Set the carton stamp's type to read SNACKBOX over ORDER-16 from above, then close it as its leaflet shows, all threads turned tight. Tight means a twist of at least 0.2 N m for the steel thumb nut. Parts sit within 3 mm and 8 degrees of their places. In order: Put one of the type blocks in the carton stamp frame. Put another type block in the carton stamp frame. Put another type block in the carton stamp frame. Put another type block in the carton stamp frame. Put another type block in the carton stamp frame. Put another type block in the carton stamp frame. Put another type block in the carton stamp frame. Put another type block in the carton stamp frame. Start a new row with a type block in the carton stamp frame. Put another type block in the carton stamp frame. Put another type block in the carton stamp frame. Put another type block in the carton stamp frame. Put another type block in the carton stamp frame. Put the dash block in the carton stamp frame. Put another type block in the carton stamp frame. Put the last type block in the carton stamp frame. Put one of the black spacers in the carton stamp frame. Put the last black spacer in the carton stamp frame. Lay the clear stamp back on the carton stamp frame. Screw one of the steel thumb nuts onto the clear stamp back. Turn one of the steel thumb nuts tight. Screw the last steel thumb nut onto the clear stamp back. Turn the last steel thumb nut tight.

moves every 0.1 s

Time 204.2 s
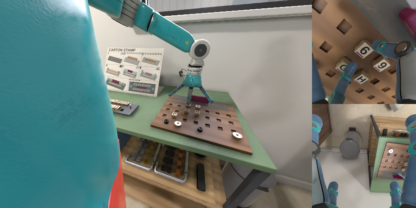C530 R595473255501600500451500587126t500427623i572500623m500572623r428500623e600451191 L540562365500600500537500593034t500524624i595500609m500476623r404500609e475476365 E560530

hold
L499500500
L499505500
L499510499
L500511499
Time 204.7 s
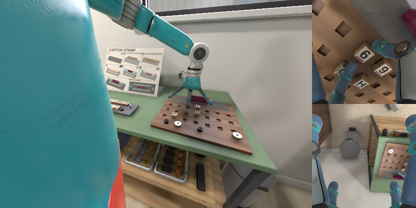C530 R595473255501600500451500587126t500427623i572500623m500572623r428500623e600451191 L540565365500600500537500593034t500524624i595500609m500476623r404500609e476478365 E560530

L500509499
L499505499
hold
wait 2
Lt500493500i503500497m500504501r497500497
hold
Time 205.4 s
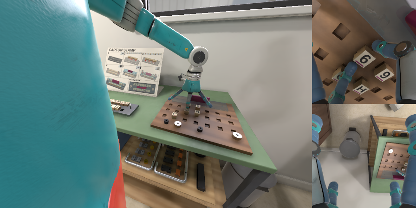C530 R595473255501600500451500587126t500427623i572500623m500572623r428500623e600451191 L540568365500600500537500593033t500523624i596500609m500477623r404500608e476480365 E560530

Lm500505500r497500497
Li503500497m500505499r497500497
Li503500497r497500497
Li503500497r497500497
Lt500499499i503500497m500504499
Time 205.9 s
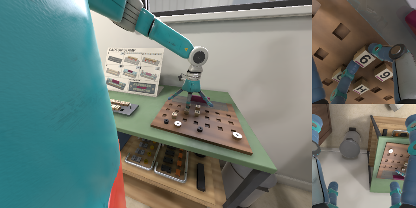C530 R595473255501600500451500587126t500427623i572500623m500572623r428500623e600451191 L540568365500600500537500593023t500518624i597500608m500482623r400500605e476480365 E560530

Lt500498498i503500497m500505499
Lt500497498i503500497m500506499
Lt500496498i503500497m500506499
Lt500495498m500506498
Lt500494498m500506497
